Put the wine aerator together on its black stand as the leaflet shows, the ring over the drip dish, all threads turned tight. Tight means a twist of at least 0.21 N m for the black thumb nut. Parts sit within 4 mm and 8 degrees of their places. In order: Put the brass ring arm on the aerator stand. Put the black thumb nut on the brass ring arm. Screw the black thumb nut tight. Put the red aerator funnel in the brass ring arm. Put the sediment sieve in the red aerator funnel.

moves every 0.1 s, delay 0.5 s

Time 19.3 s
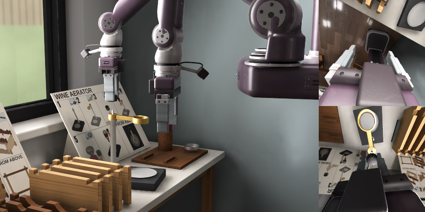C510 R464559601501600500480500402030e520461601 L506565537500600500523500597094e521440530

R501506500
R501503500
hold
hold
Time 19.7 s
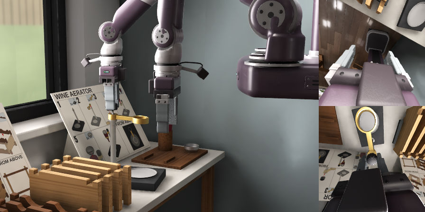C510 R464564601501600500480500402030e518464601 L506565537500600500523500597094e521440530

R501502500500521500500
R501502500500543500500
R501502500501552500500
R501502500501552500500
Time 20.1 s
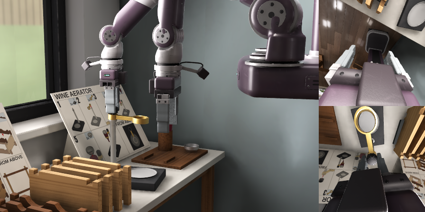C510 R464565601500600500480500402030e518465601 L506565537500600500523500597094e521440530

R501502500501552500500
R501502501501553500500
R501502501501553500500
R501502501501552500500
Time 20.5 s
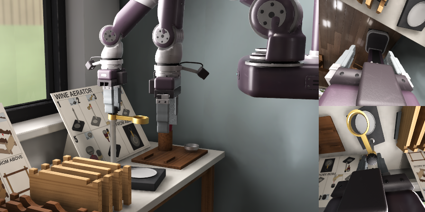C510 R464565601500600500443500418030e518465601 L506565537500600500523500597094e521440530

R501502501501552500500
R501502501501552500500
R501502501501552499500
R501502500501553499500
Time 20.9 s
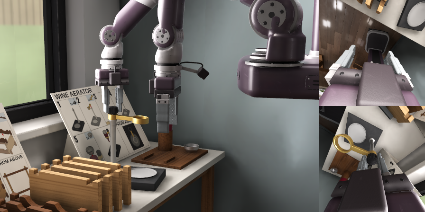C510 R464565601500600499402500483030e518465601 L506565537500600500523500597094e521440530

R501502500501553500500
R501503500501552500500
R501503500501552500500
R501503500501553500500
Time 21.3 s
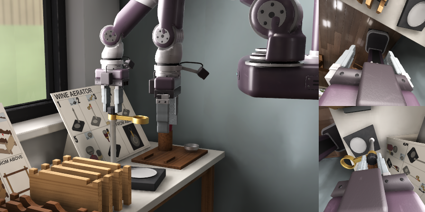C510 R464565601499600499417500556030e518465601 L506565537500600500523500597094e521440530

R501503500501553500500
R501503500501552499500
R501503500501552499500
R501503500501552500500
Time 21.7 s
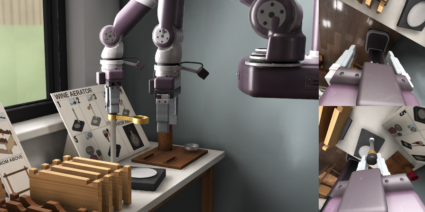C510 R464565601500600500481500598030e518465601 L506565537500600500523500597094e521440530

R501503500501553500500
R501503500501553499500
R501503500501552499500
R501503500501552500500
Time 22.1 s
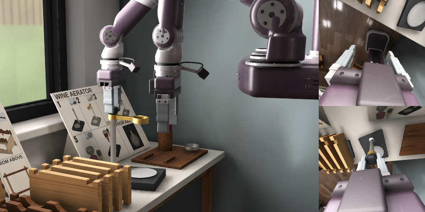C510 R464565601500600500556500583030e518465601 L506565537500600500523500597094e521440530

R501503500500552500500
R501503500500553500500
R501503500501553500500
R501503500500552500500
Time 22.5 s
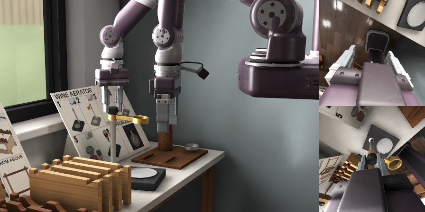C510 R464565601500600500598500519030e518465601 L506565537500600500523500597094e521440530

R501503500500552500500
R501503500501549499500
R501503500500531499500
R501503500500512500500
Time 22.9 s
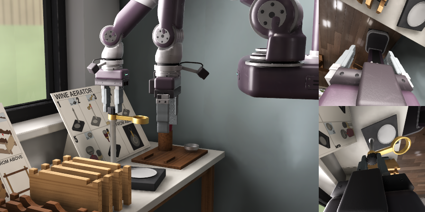C510 R464565601500600500583500444030e518465601 L506565537500600500523500597094e521440530

hold
hold
R501503500500500500513
hold
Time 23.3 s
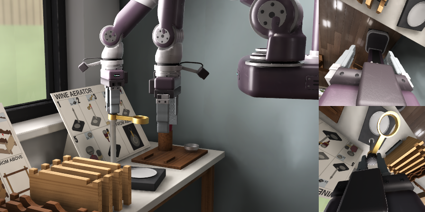C510 R464565601500600500526500403030e518465601 L506565537500600500523500597094e521440530

hold
hold
R502498500500496500500
R502498500500476500500
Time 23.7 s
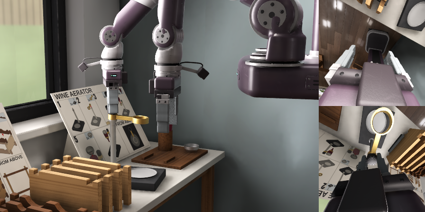C510 R464565601500600500521500402030e518465601 L506565537500600500523500597094e521440530

R501499500500456500500
R501499500500447500500
R501499500499445500500
R501499500499444500500
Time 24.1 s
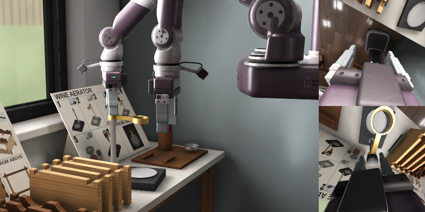C510 R464567601500600500522500402043e518466601 L506565537500600500523500597094e521440530

R501499500499444500500
R501499500500445500500
R501499500500445500500
R501499500499444500500
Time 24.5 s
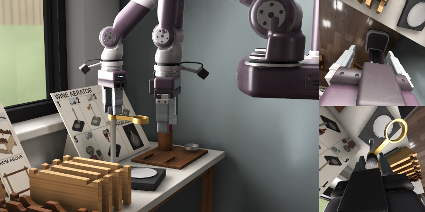C510 R464566601500600500576500435043e518465601 L506565537500600500523500597094e521440530

R501499500499444500500
R501499500500445500500
R502499500500445500500
R502499500500445500500
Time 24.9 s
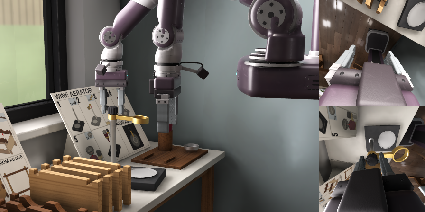C510 R464566601500600500599500514043e518465601 L506565537500600500523500597094e521440530

R501500500500445500500
R501500500499444500500
R501499500499444500500
R501499500500445500500
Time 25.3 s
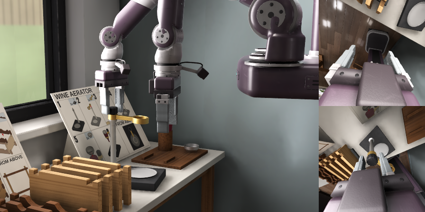C510 R464566601500600500556500583043e518465601 L506565537500600500523500597094e521440530

R501499500500445500500
R501499500500445500500
R501499500500444500500
R501499500500444500500
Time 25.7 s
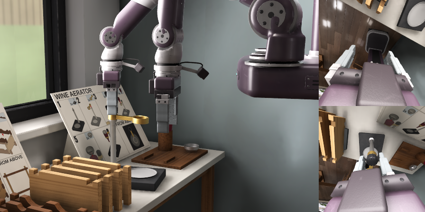C510 R464566601500600500476500597043e518465601 L506565537500600500523500597094e521440530

R501499500500445500500
R501499500499445500500
R501499500499445500500
R501498500499445501500
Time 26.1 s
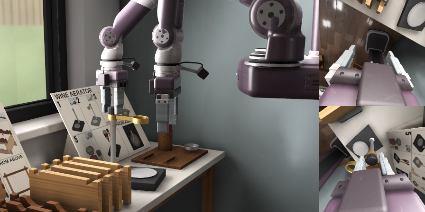C510 R464566601500600500412500547043e518465601 L506565537500600500523500597094e521440530

R501498500500444501500
R502499500500444500500
R502500500500448500500
R501499500500468500500
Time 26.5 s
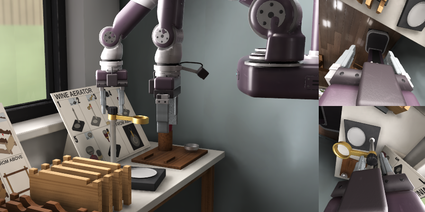C510 R464566601501600500406500466043e518466601 L506565537500600500523500597094e521440530

R501499500500489500500
hold
R501499500500501500460
R501499500500501500460
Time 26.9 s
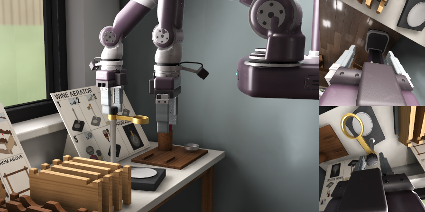C510 R464566601500600500462500407043e518465601 L506565537500600500523500597094e521440530

R501499500500500500462
hold
R501499500500504500500
R501499500500523500500
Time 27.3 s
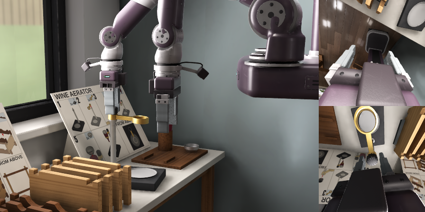C510 R464566601500600500480500402043e518465601 L506565537500600500523500597094e521440530

R501499500500544501500
R501499500500554501500
R501499500500555500500
R501499500501555500500
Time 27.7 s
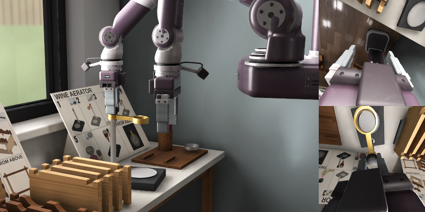C510 R464566601500600500479500402030e518465601 L506565537500600500523500597094e521440530

R501499500501556500500
R501499500501556500500
R501499500501555500500
R501499500501555500500
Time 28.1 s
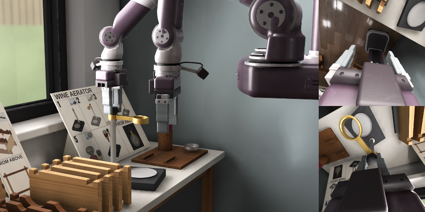C510 R464566601500600500424500435030e518465601 L506565537500600500523500597094e521440530

R501499500501555500500
R501499500501556500500
R501499500501556499500
R501499500501555499500
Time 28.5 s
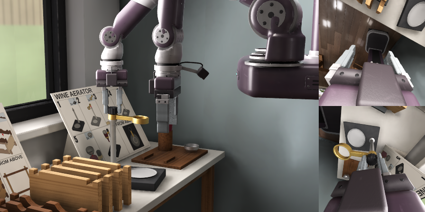C510 R464566601500600499401500512030e518465601 L506565537500600500523500597094e521440530

R501499500501555500500
R501499500501556500500
R501499500501556500500
R501499500501555500500
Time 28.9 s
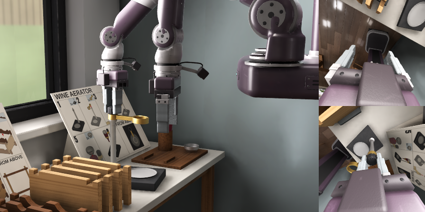C510 R464566601499600499443500582030e518465601 L506565537500600500523500597094e521440530

R501500500501555500500
R501500500501556499500
R501500500501556499500
R501500501501555499500
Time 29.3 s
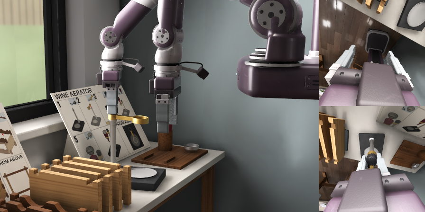C510 R464566601500600500523500597030e518465601 L506565537500600500523500597094e521440530

R501500501501555499500
R501500501501556499500
R501500500501556499500
R501500500501555499500
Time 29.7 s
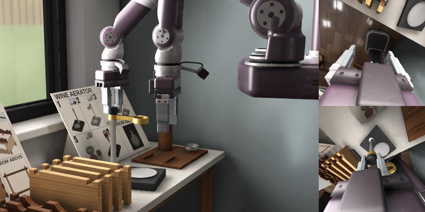C510 R464566601499600500588501548030e518465601 L506565537500600500523500597094e521440530

R501500500500555499500
R501500500500556499500
R501500500500552499500
R501500500500532499500
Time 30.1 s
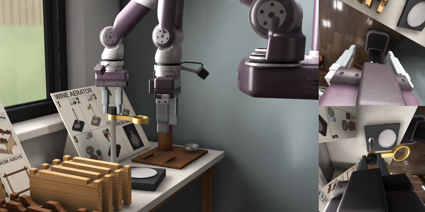C510 R464566601499600500594501467030e518465601 L506565537500600500523500597094e521440530

R501500500500512499500
hold
hold
R501500500500499499513
